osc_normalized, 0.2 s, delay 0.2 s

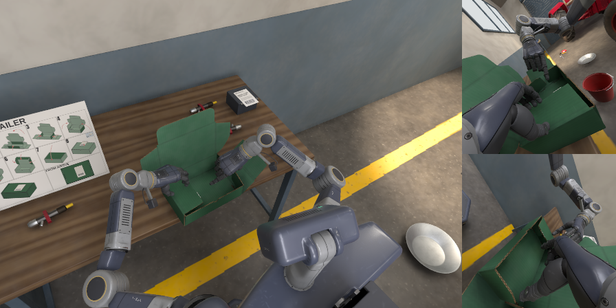R 503 -165 106, 37 8 -93, -10 99 4, 70, tips 21 -10 124, 15 106 124, 6 44 75, -10 39 70, -22 39 63. L 547 8 105, 0 -33 -94, 0 94 -33, 43, tips 15 -18 124, 21 -77 125, 4 -76 125, -13 -76 122, -28 -79 109. Base. Camera -49 333 1085, 48 -45 -75, -60 -79 9

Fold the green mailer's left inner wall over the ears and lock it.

[0.002, 0.086, 0.007, 0.015, -0.060, -0.012, 0.06, 0.001, 0.030, -0.039, 0.000, -0.027, 0.001, 0.000, 0.000, 0.000, 0.000, 0.000, 0.000, 0.000, 0.000, 0.000, 0.000, 0.000, 0.000, 0.000, 0.000, 0.000, -0.06, 0.000, 0.000, 0.000, 0.000, 0.000, 0.000, 0.000, 0.000, 0.000, 0.000, 0.000, 0.000, 0.000, 0.000, 0.000, 0.000, 0.000, 0.000]
